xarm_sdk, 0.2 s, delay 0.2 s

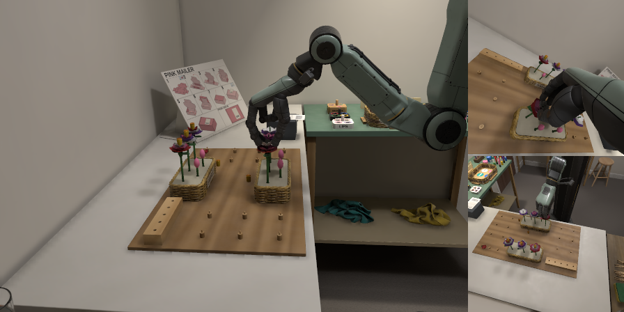R 434 310 953, 4 1 -100, 95 32 4, 20, tips 20 36 148, 31 76 150, 8 75 150, -14 49 76. Base. Camera -197 1060 1261, 67 -66 -34, -72 -70 -4
arm.set_servo_cartesian([434.1, 309.5, 952.9, 177.6, 0.1, 108.6])
arm.set_gripper_position(150)
arm.move_thumb(20.0, 36.5, 148.4)
arm.move_index(31.0, 76.3, 150.1)
arm.move_middle(8.5, 75.4, 150.1)
arm.move_ring(-13.6, 48.7, 75.7)
base.move(0.0, 0.0, 0.0)

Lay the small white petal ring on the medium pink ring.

arm.set_gripper_position(172)
arm.move_thumb(20.0, 35.5, 148.4)
arm.move_index(31.1, 78.2, 150.2)
arm.move_middle(8.5, 77.4, 150.2)
arm.move_ring(-13.6, 48.7, 75.6)
base.move(0.3, 0.0, 0.0)
